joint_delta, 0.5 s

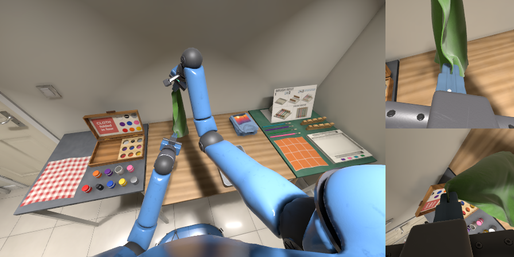R joints -13 58 90 10 -110 63, 717 -37 497, 55 29 -78, -52 -62 -59, 2. L joints -29 1 122 -17 -53 -1, 571 2 290, 91 -24 -32, -33 -91 -26, 2. Torso joints 720. Base. Camera 109 -15 845, 66 -12 -74, -18 -98 0

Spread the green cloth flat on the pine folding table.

R536483487572521519498 L602500575678411217498 B500500500
